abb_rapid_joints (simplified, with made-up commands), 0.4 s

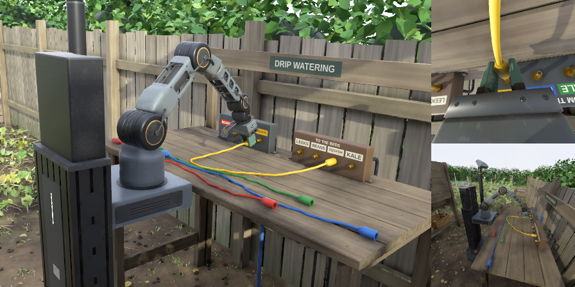R joints -11 40 89 -10 27 19, 642 100 56, 42 0 -91, 0 100 0, 24. Torso joints 451. Base. Camera -594 -1067 484, 65 72 -25, 75 -66 4
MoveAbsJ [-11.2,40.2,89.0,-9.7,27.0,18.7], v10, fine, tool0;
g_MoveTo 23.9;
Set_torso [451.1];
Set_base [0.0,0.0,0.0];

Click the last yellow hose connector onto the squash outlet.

MoveAbsJ [-10.6,44.5,81.0,-8.3,30.4,16.6], v80, fine, tool0;
g_MoveTo 0.9;
Set_base [-0.1,0.0,0.0];
